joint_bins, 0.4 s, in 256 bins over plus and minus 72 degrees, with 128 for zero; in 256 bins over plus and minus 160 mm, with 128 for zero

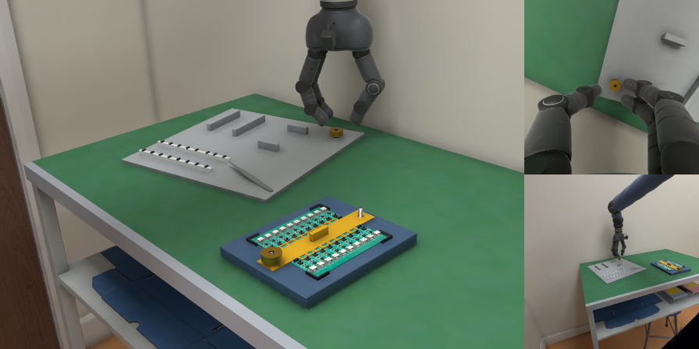R joints 96 -2 -128 47 -64 29 16, 1001 15 832, 0 -1 -100, -60 80 -1, 34, tips 0 -29 177, 15 27 178, -15 28 178. Torso joints 688. Camera 390 -819 1189, 43 80 -41, 87 -50 -5

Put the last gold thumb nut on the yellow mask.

128 129 128 129 128 127 129 56 128 128 128 128 128 128 128 128 128 128
